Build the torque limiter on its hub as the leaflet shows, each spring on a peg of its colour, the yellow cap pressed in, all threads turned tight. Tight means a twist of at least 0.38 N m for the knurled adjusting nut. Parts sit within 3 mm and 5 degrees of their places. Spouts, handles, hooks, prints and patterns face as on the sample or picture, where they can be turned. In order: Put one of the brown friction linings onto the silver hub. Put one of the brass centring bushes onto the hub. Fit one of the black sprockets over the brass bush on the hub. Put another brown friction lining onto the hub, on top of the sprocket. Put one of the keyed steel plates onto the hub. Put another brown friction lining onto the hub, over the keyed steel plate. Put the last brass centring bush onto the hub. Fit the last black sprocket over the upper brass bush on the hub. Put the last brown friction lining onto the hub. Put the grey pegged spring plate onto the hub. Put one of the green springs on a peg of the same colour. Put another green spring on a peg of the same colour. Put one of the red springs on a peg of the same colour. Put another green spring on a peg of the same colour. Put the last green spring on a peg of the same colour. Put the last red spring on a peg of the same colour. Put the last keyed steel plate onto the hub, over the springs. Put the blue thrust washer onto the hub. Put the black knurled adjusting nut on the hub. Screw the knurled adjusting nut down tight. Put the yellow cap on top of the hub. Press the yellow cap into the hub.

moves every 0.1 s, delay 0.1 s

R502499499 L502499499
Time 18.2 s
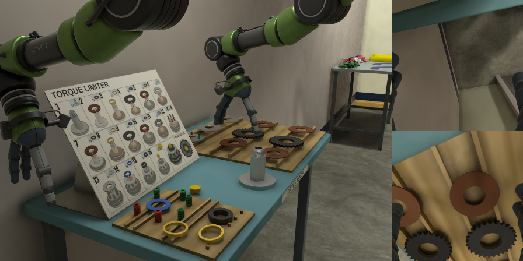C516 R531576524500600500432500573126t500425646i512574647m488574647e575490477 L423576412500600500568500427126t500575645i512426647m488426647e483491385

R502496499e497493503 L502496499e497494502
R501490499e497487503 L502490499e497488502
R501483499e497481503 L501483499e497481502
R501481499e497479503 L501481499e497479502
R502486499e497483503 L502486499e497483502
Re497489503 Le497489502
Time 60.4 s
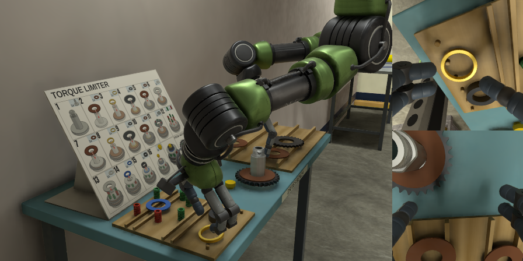C516 R533581491479597492408483535095t500443646i512556646m488556646e611508523 L506589402517598511445500584044t500532630i512470630m488470631e575511429

R481503580514461508500
R481503580517461505500
R480503580518461503500
R480503580518461502500
R479503581518461500500
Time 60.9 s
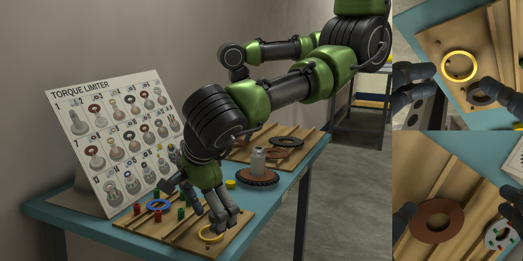C516 R526583523472596497407472478095t500443646i512556646m488556646e610508527 L506589402517598511445500584044t500532630i512470630m488470631e575511429

R479503581517461496500
R479503581515461492500
R479502578512461488500
R480502574509463486500
R482502566506467485500
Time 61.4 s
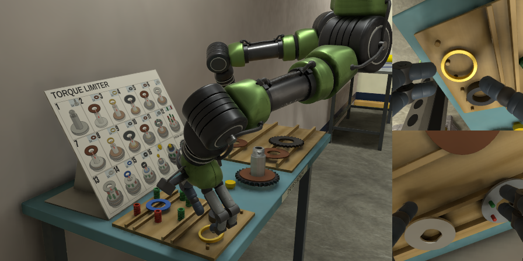C516 R517584559484599502435491424095t500443646i512556646m488556646e598504534 L506589402517598511445500584044t500532630i512470630m488470631e575511429

R485501557503471486500
R488501544501477489500
R491500533500483492500
R495499519
R498499510500495498500
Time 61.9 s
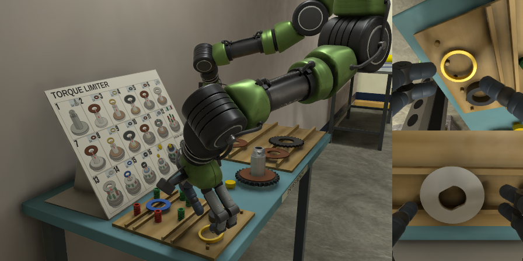C516 R513585576498600500461499408095t500443646i512556646m488556646e586498540 L506589402517598511445500584044t500532630i512470630m488470631e575511429

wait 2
R501499500
hold
R502502500
R504506499
R504510499500501500500
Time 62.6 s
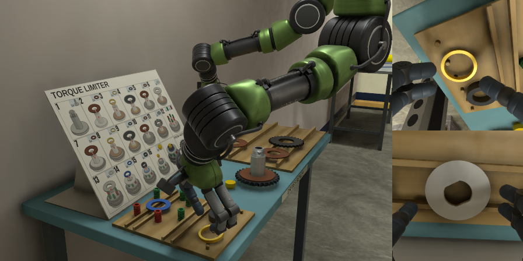C516 R513585578500600500463500407095t500443646i512556646m488556646e584497541 L506589402517598511445500584044t500532630i512470630m488470631e575511429

R503513499
R501513500
R501512500
R502508500
R502504500
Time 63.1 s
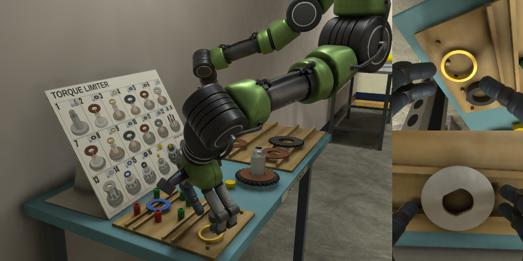C516 R513591577500600500462500407095t500443646i512556646m488556646e581495542 L506589402517598511445500584044t500532630i512470630m488470631e575511429

hold
hold
hold
R501500501
Rt500504500i500495500m500495500
Rt500512500i500488500m500488500
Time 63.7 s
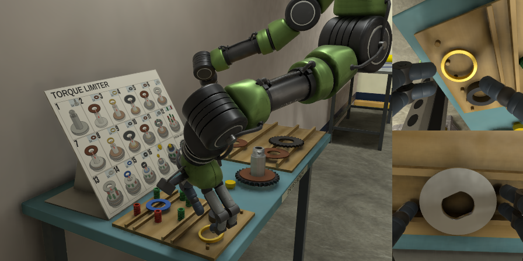C516 R513592577500600500462500407095t500443646i512556646m488556646e581494542 L506589402517598511445500584044t500532630i512470630m488470631e575511429

R501500500t500504500i500496500m500496500
Rt500502500i500498500m500497500
Rt500504500i500497500m500496500
Rt500511500i500491500m500491500
Rt500518499i500487500m500487500
Ri500487500m500487500
Rt500518499i500486500m500485500
hold
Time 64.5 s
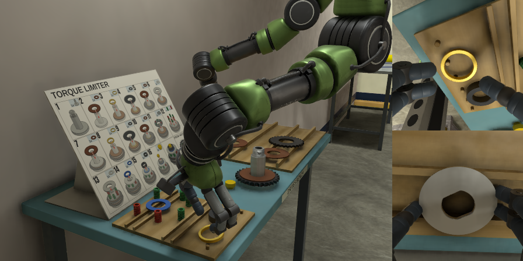C516 R513592577500600500462500407080t500451645i512548646m488549646e580494542 L506589402517598511445500584044t500532630i512470630m488470631e575511429

R502497500500499500500
R502492500500497500500
R502486498500494500500
R504481489500489500500
R507479478500485500500
R512480463500480500500
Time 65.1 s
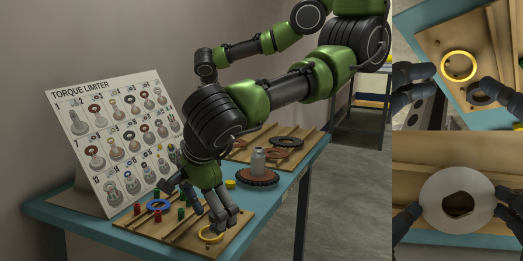C516 R514587574500600500472500404080t500451645i512548647m488548647e588499539 L506589402517598511445501584044t500532630i512470630m488470631e575511429

R515482451500476500500
R517485439500471500500
R518486432500468501500
R520487427500466501500
R521487426500466500500
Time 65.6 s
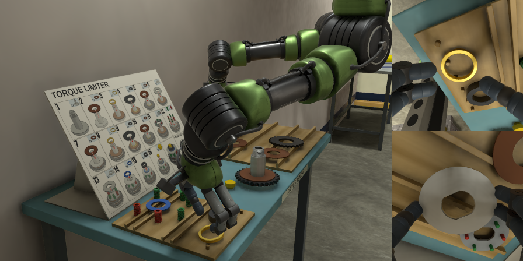C516 R519581553500600500507500400080t500451645i512548647m488548647e603506532 L506589402517598511445500584044t500532630i512470630m488470631e575511429

R521487426499465500500
R520487426499465500500
R520487426499465500500
R520487425499465500500
R520487425499465500500
